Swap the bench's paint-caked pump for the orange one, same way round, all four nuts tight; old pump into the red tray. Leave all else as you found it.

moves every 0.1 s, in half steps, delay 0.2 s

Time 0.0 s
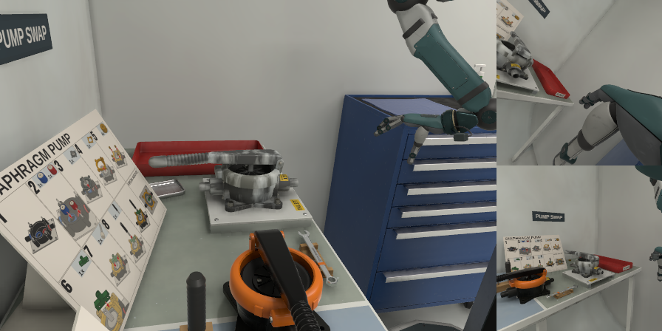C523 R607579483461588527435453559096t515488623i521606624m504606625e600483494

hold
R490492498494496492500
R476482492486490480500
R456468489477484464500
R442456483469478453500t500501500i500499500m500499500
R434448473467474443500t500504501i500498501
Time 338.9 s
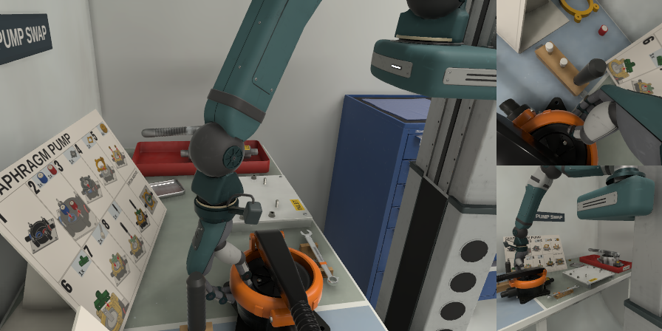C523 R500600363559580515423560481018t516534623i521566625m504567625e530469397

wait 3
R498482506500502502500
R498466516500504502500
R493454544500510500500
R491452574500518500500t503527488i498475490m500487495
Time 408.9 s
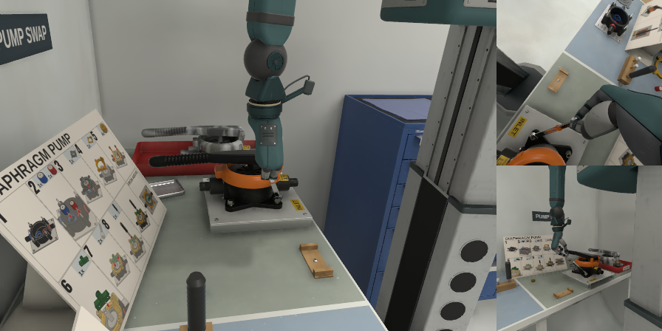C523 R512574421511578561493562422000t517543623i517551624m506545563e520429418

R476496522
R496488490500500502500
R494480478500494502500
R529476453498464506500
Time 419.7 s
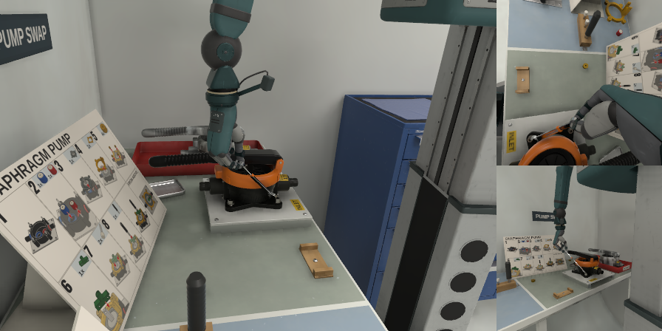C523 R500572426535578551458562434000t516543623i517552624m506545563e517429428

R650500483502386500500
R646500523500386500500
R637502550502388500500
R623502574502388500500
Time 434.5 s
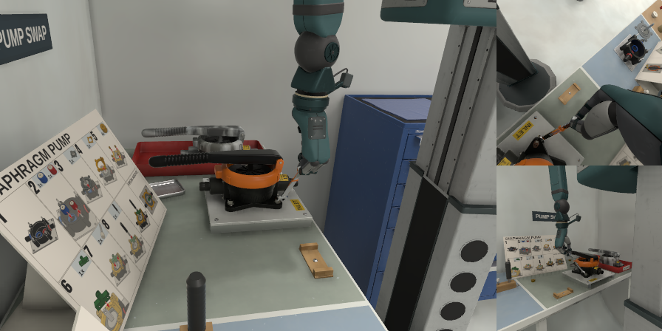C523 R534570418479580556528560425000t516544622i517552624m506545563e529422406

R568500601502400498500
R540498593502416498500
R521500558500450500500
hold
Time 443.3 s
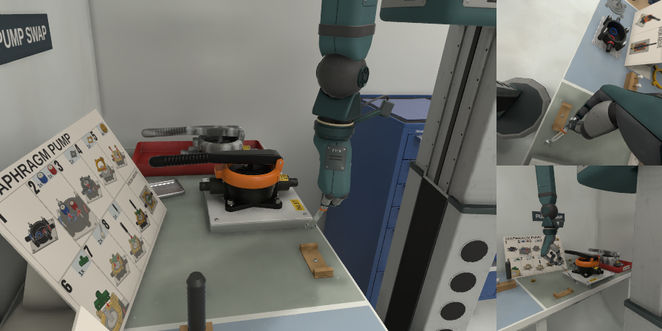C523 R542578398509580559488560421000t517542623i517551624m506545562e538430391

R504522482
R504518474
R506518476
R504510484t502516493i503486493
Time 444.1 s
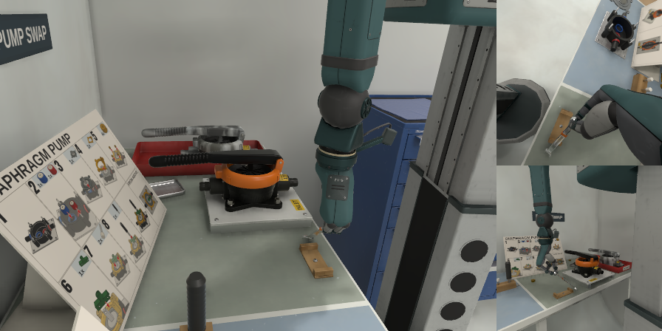C523 R543587392509580560488560421000t517543623i517552624m506545562e540439387

Rt499502499i501495498m500500501
Rt499501500i500497499
Rt499500500i500498499m500499503
Rm500499503
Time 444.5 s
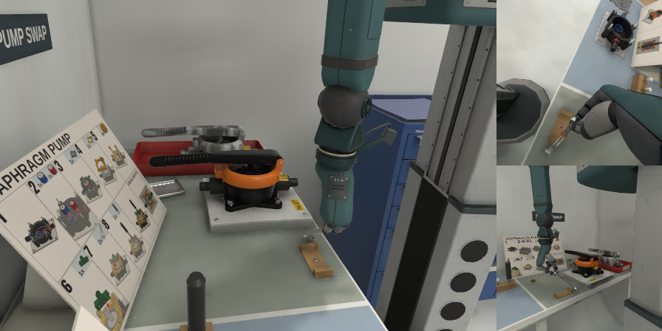C523 R543587392509580559488560421000t516542623i517553625m506545562e540439387

Rm500499503
Rm500500503
hold
hold
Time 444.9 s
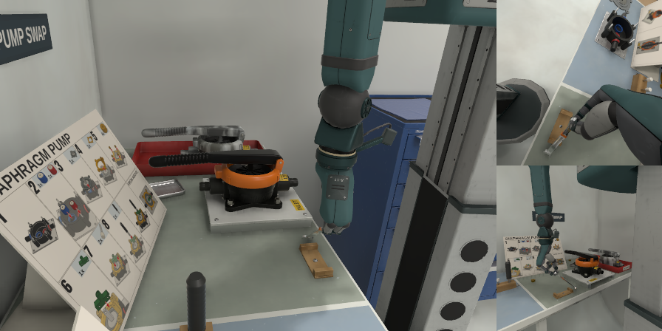C523 R543587392509580559488560421000t516541623i516554625m507544565e540439387

R500500500500486500500
R504500500500470500500
R504500500500462500500
R504500500500462500500
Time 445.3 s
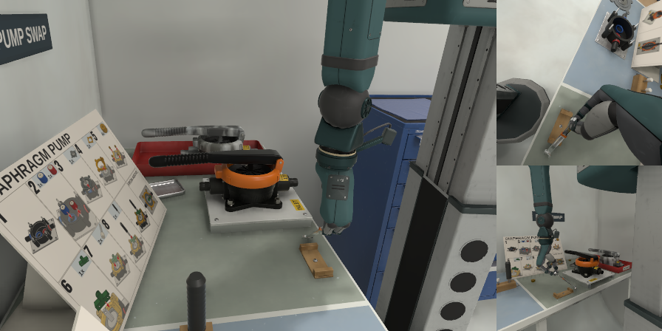C523 R543587392509580559489560421000t516541623i516554625m507544567e540439387

R502500500500462500500
R502500502500462500500
R504500502500462500500
R504500500500462500500
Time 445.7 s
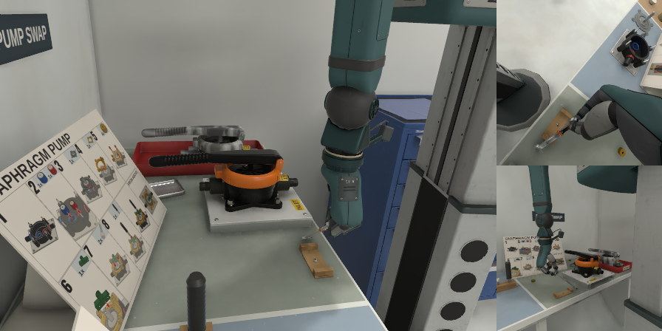C523 R543587392493580560510560421000t516541623i516554625m507544568e542439385

R502500500500466500500
R504500502500470500500
R502500502500482500500
hold
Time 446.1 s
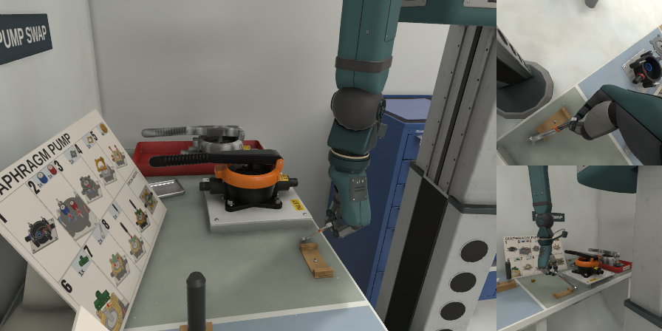C523 R543587392475580555533560427000t516540624i516554625m507544568e543439384

hold
Rt498501500
hold
hold
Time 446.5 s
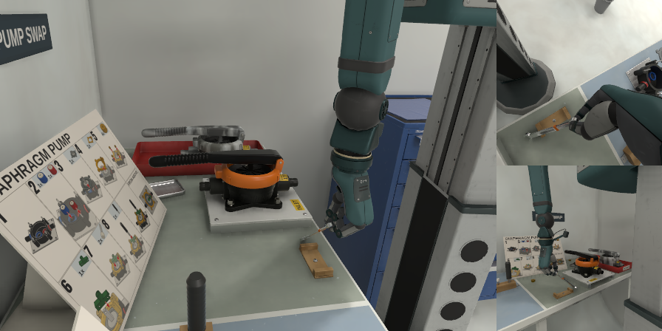C523 R543587392471580553538560430000t516540624i516554625m507544568e544439384

hold
R502498502t500502499
R500498500500510500500
R498500498500518500500
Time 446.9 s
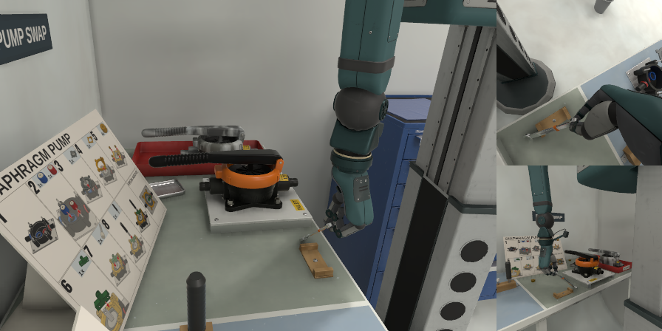C523 R543587392471580553538560430000t514540624i516554625m507544568e544439384

R496500498500524500500
R498500500500522500500
R500500500500514500500
hold
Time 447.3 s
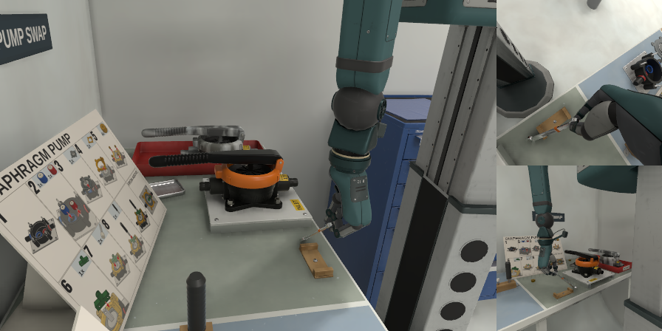C523 R543587392476580555532560427000t514540623i516554625m507544568e543439384

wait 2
Rt501505499i501495499m500500499
Ri501494498m500500497
hold
Rt501505498i501494498m500500497
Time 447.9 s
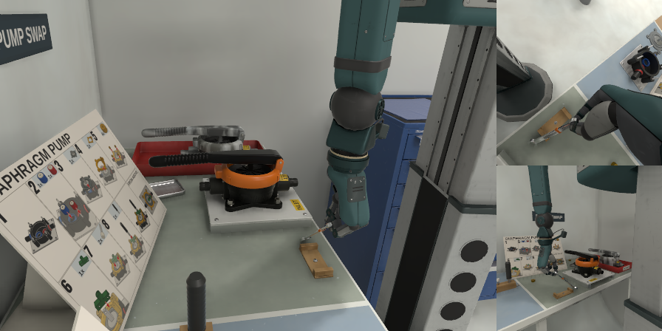C523 R543587392481580557526560425000t514540623i516554625m507544567e543439384

Rt501506498
hold
Rm500501499
hold
hold
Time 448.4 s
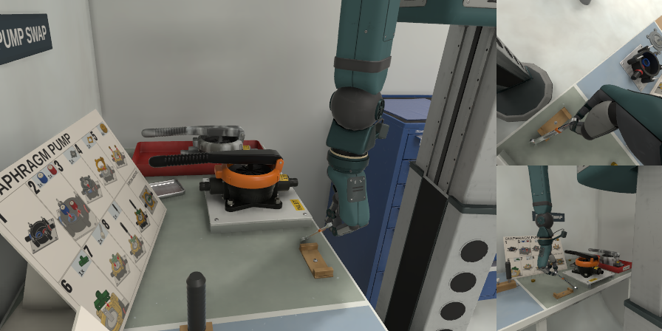C523 R543587392480580557526560425000t514541623i517554625m507544564e543439384

Rt501508497i501491496
Rt501509497i501490496
Ri502490496
Rt502509497
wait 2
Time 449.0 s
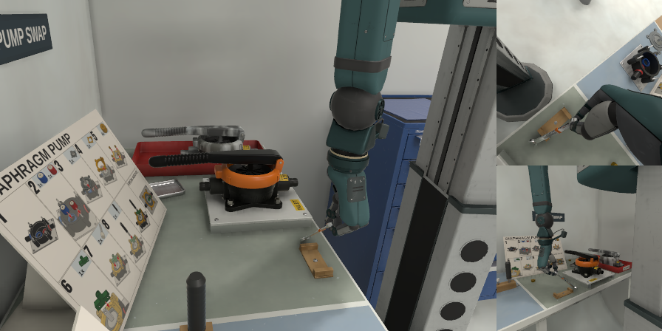C523 R543587392480580557526560425000t514541623i517553624m507545563e543439384

hold
Rt502512496i502488496
Ri502488495
Rt502512495
Rt502513495i501487494
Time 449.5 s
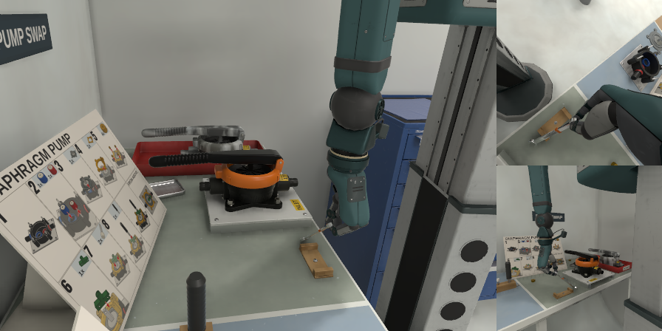C523 R543587392480580557526560425000t515542623i518553625m507545563e543439384

hold
hold
hold
R498474502498502500500
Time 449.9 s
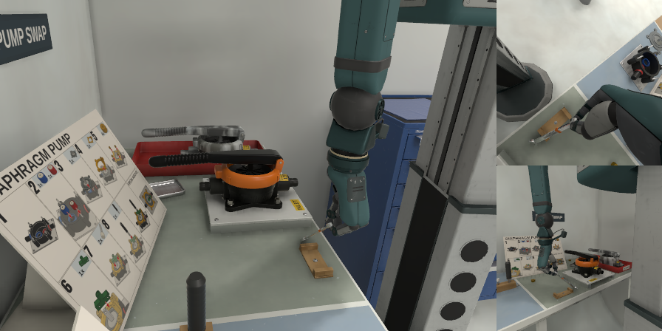C523 R543587392480580557526560425000t514542623i517552624m507545563e543439384

R496446504
R496420512500498500500
R498410528500492500500t503515494i502487494
R493430560500484500500t504518493i503484493
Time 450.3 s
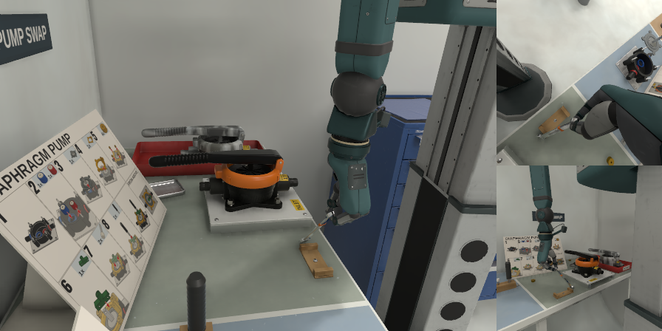C523 R542582392481580557525560424000t515542623i517552624m507545563e543434385

R486464588500478500500t504521491i504481491
R482498594502478498500t504524489i504478489
R483518580502482498500t504526487i505475487
R487524552t505529485i506473485
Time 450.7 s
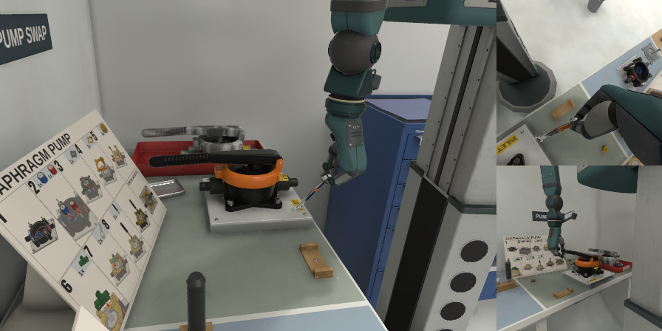C523 R540568406473580554534560428000t515542623i517552624m507545563e540420394

R492520524
R498512508
hold
hold
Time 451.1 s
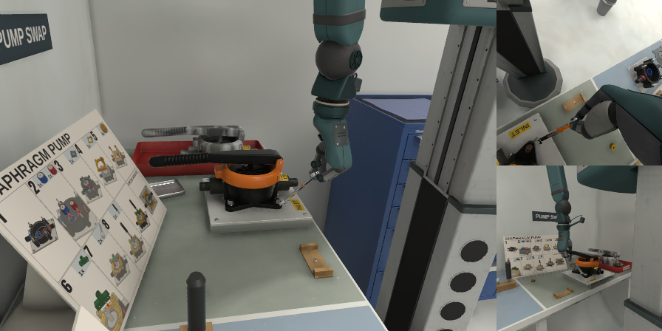C523 R538572415471580553539560430000t515543623i517551624m507545563e532425401

R500500500
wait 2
R502492512
R504488522
R492496522502500496500
R480510516506500494500
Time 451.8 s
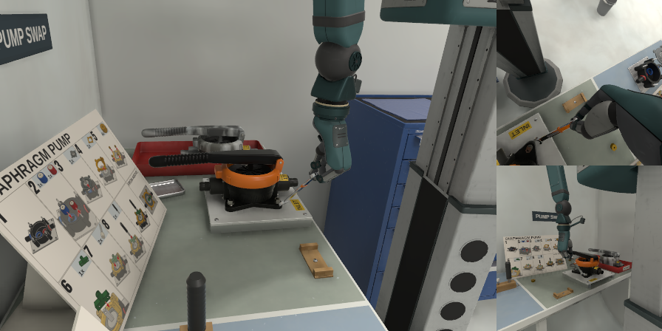C523 R538572416471580553539560430000t515543623i517551624m507545563e531425401

R478516512504500494500
R484516512
R484510504500510500500
R478504496500522502500
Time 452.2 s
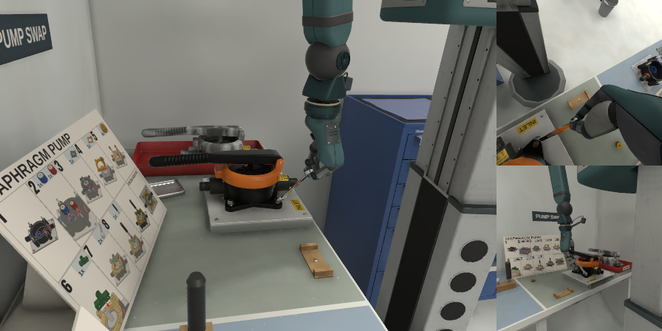C523 R535573420473580554541560432000t515543623i517551624m507545563e528426405

R454506491500542502500
R430506489502562502500
R412506498502578502500
R400504516500590502500
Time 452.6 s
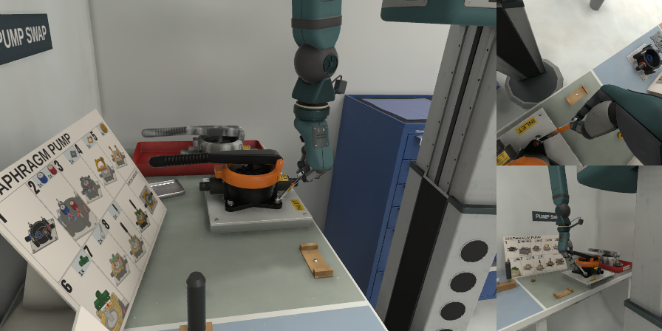C523 R532574420479579557533561428000t515543623i517551624m507545563e526427408

R401502532500594504500
R405504550500596502500
R417506563502596502500
R431506571502590500500
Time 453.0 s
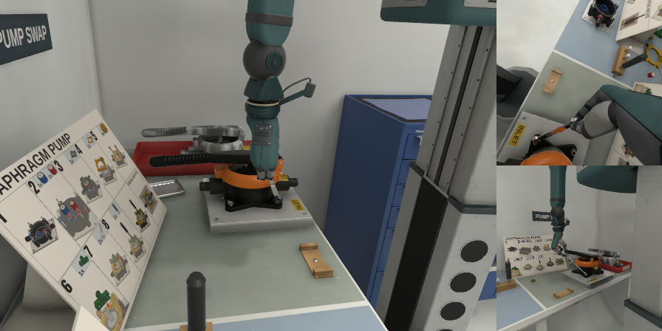C523 R512574420517579559481561423000t514543623i517551624m507545563e520429419

R463502549500554500500
R492498514500516500500
R504488488500498502500
R504480474500490502500
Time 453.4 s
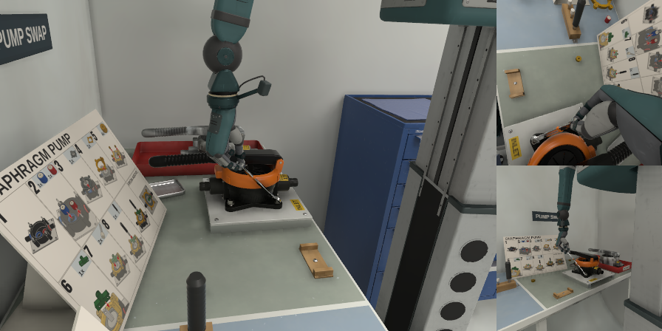C523 R498575431547578541443562446000t514543623i517551624m507545563e514432434

R533480441500452502500
R581484421498412504500
R621492422500390504500
R639496450500384502500
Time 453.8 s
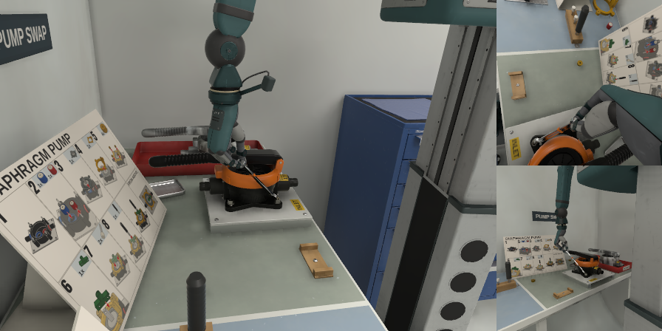C523 R501572426540579546450561439000t515543623i517551624m507545563e517428428

R644500483502384500500
R640502516502386500500
R637502546502384500500
R623502570502386500500
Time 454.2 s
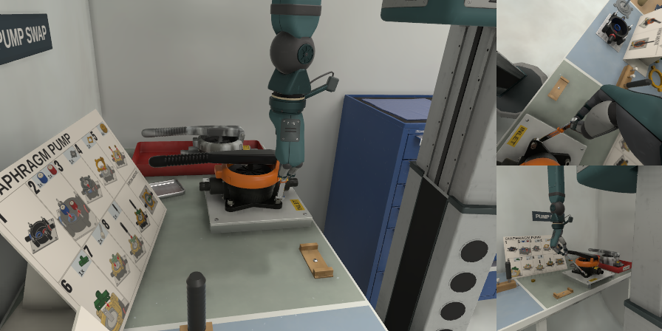C523 R522571415499580560500560420000t515543623i517551624m507545563e527423409

R604502592502388500500
R578500605502394498500
R543498573502430498500
hold
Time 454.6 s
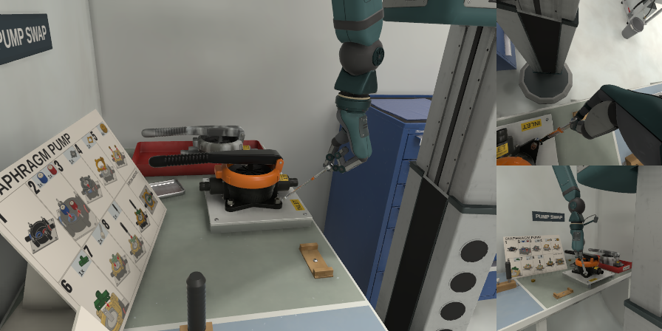C523 R549571427451580535564561453000t515543623i517551624m507545563e529429402

hold
R500500496
R498500500
R482500502504500494500
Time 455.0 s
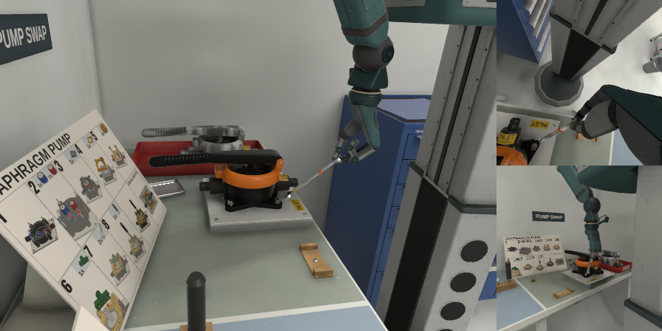C523 R555571436443580519576560475000t515543623i517552624m507545563e524435407

R464498501508500486500
R460502499508500486500
R472512498504502494500
R486512490502510500500
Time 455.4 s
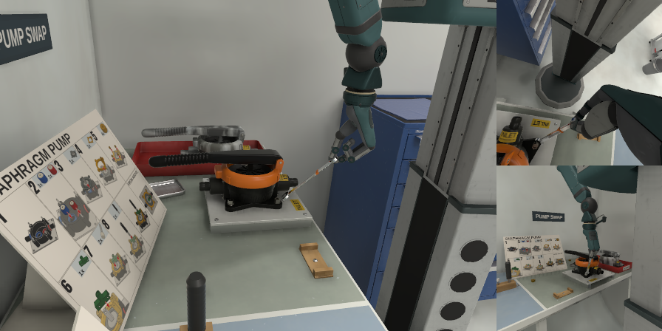C523 R551571436447582521579557476000t515543623i517552624m507545563e523431410

R490506478502520502500
R473508452502546506500
R453512431502574510500
R425514419502598512500
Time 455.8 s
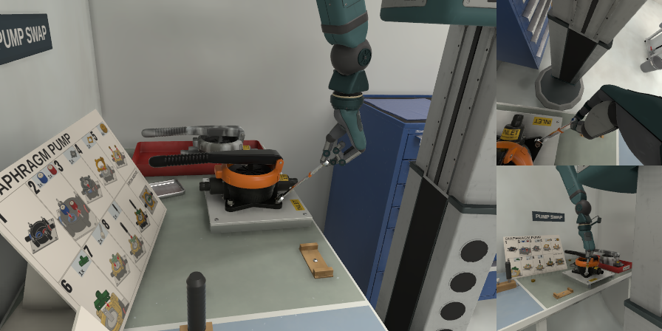C523 R548573435450583525579555474000t514543623i517552624m507545563e523430411

R399510432500610510500
R379506456500616508500
R374502484500616506500
R372504508502616504500
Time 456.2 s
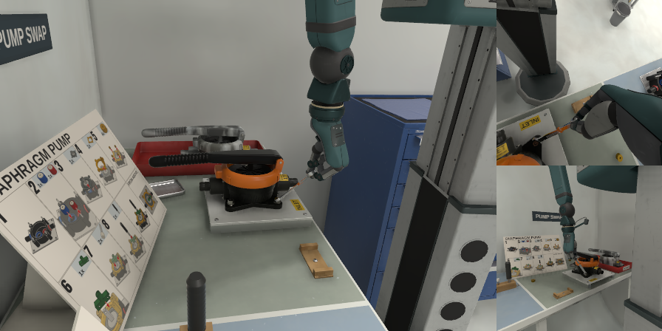C523 R537574422467580550550560438000t514543623i517552624m507545563e527427406

R377504534502616502500
R389502560502616502500
R405502578502610502500
R447500553502568502500
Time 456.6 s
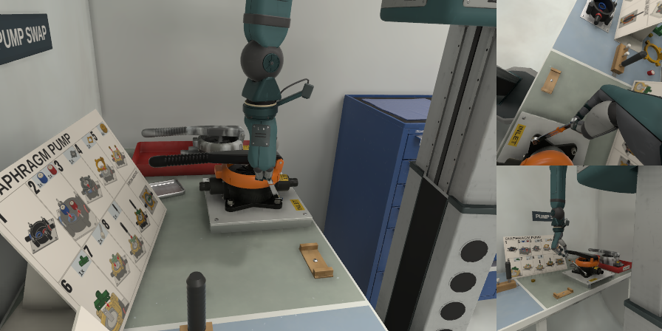C523 R511575421520579559479562424000t514543623i517552624m507545563e519430420

R484496516500522502500
R498486488
R498478476500490502500
R533480445500456504500
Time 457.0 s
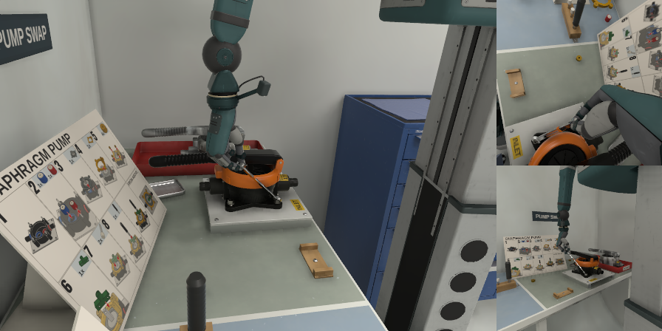C523 R499575431547578542444563446000t514543623i517552624m507545563e514432433

R585484423498416506500
R623488424498392504500t505527486i506472484
R641494448500386502500
R648502481502384500500
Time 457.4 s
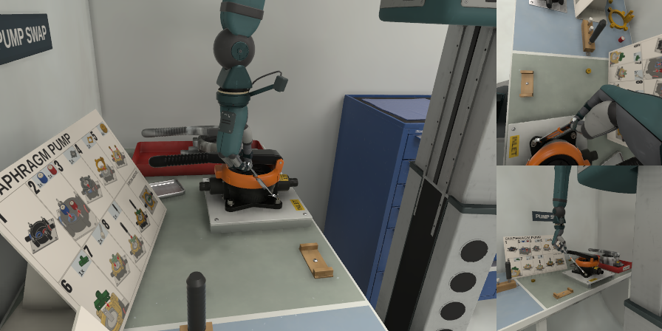C523 R505571421530580552461560430000t514543623i517552624m507545563e519426423

R646504517502384500500
R639502548502384500500
R623500572502388500500
R602502594502390500500
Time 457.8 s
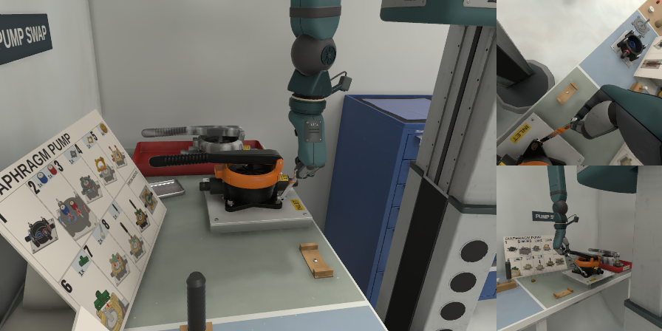C523 R529571415487580559516560422000t514543623i517552624m507545563e529423405

R576500609502394498500
R543498581502426498500
R519500536500468500500
R504502504
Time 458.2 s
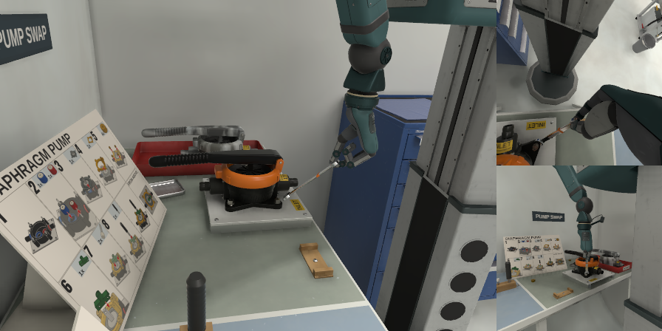C523 R553571433446580527571560464000t514543623i517552624m507545563e526433405

hold
hold
hold
hold
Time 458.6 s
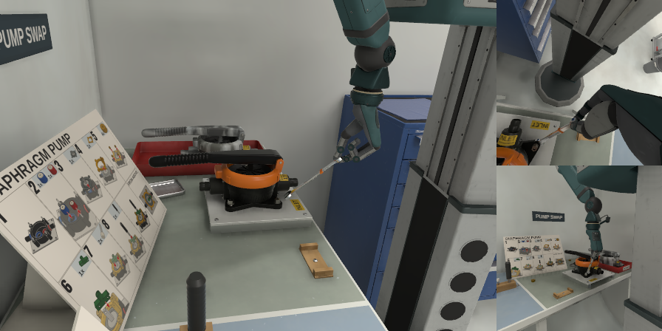C523 R555571437442580519576561475000t514543623i517552624m507545563e523436408

R498500500
hold
hold
hold
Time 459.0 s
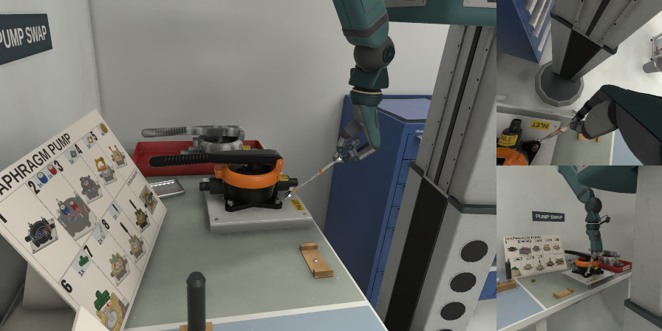C523 R555571437443580519576560475000t514543623i517552624m507545563e523436408

R478496500506498490500
R458496501510494482500
R456502499508496484500
R474510500502500494500
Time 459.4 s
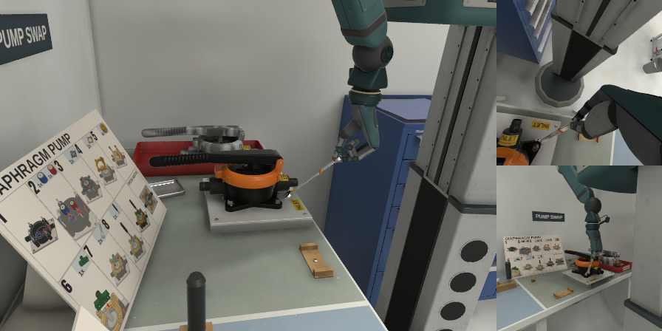C523 R555571437443580519576560475000t514543623i517552624m507545563e522434410

R486510488502510500500
R488506474502524502500
R475510444504550508500
R453514425504576510500
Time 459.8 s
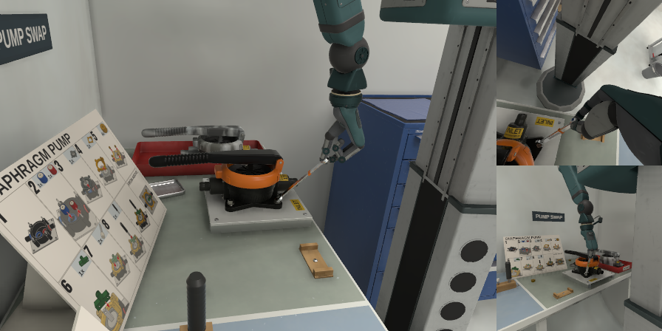C523 R548572437450584523581554477000t514543623i517552624m507545563e521430415

R425512417502598512500
R397508432500610510500
R381504456500614508500
R374502484500616506500
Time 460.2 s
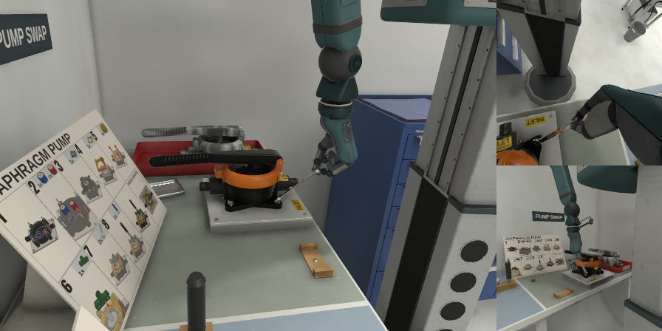C523 R539574424463580547558559444000t514543623i517552624m507545563e527428406

R374504508502616504500
R381504534502614502500
R391502560502614502500
R407500576502608502500
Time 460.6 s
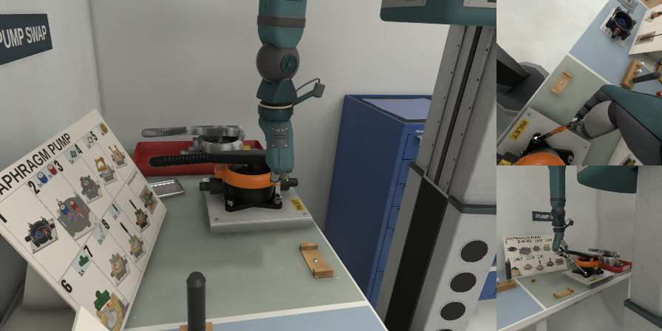C523 R519575419501579561503561421000t514543623i517552624m507545563e521429416

R449500549502564502500
R484494510500518502500
R496484484
R500478472500488502500
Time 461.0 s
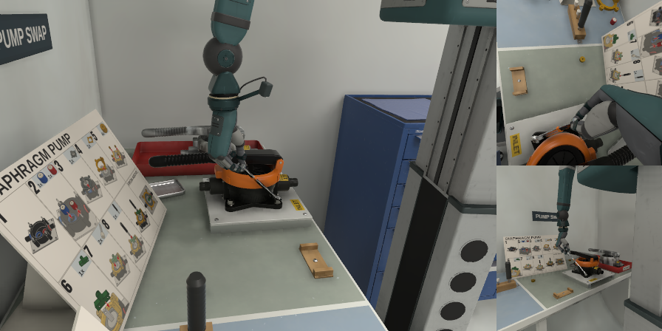C523 R499576431546578543446563444000t514543623i517552624m507545563e514433433

R541478445498452504500
R595484422498412506500
R633490426498390506500
R645496453500386502500
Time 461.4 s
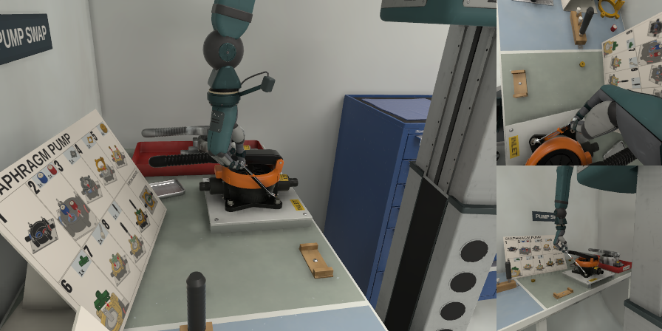C523 R501572425538579548453562437000t514543623i517552624m507545563e517428428

R646500491502386500500
R640502526502386498500
R635502554502388500500t507527486
R621502578502388500500
